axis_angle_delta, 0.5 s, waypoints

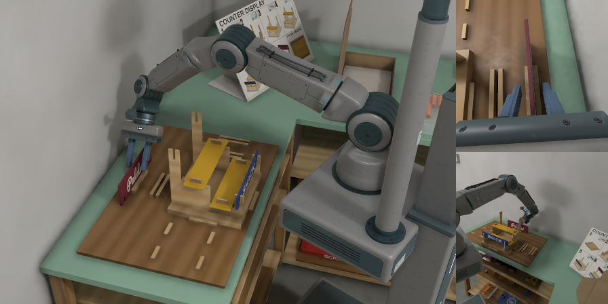R 650 243 69, -21 53 -82, 92 38 0, 34. Base. Camera -426 1151 1170, 50 -62 -61, -77 -63 1

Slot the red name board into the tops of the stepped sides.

position: 0.0 0.1 -0.1; rotation: -0.25 -0.53 -0.81 0.1; gripper: 0.1
base: 0.0 0.0 0.0
